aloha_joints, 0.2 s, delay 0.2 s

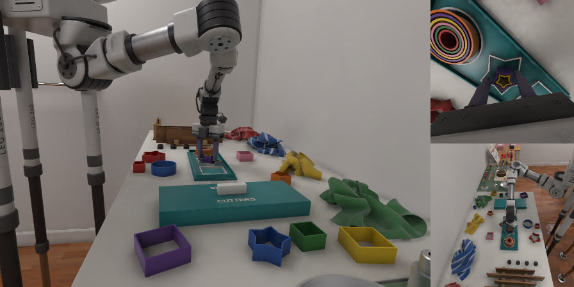R joints 9 106 -109 126 -87 65 37, 493 294 33, 0 0 -100, 97 -23 0, 51. Torso joints 636. Base. Camera 716 -567 272, -22 95 -21, 97 23 4
[0.156, 1.859, -1.909, 2.194, -1.527, 1.130, 0.640, 0.46, 0.636, 0.000, 0.000, 0.000]

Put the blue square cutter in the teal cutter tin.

[0.245, 1.909, -1.815, 2.185, -1.438, 1.155, 0.552, 0.46, 0.636, 0.000, 0.000, 0.000]
